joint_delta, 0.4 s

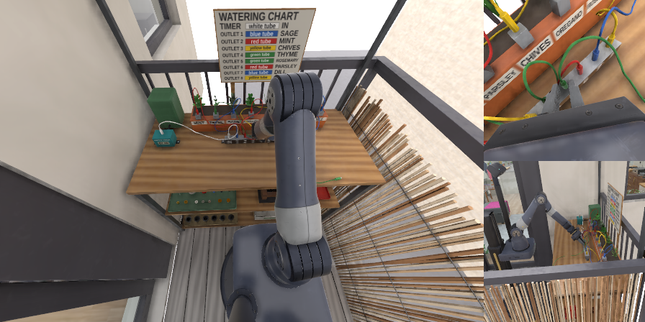R joints -7 49 90 -84 25 112, 646 -25 62, 61 -35 -71, -50 -87 0, 20. Torso joints 530. Base. Camera 14 150 697, 58 -3 -81, -4 -100 0

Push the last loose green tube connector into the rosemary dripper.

R490415584549531336505 B500500500
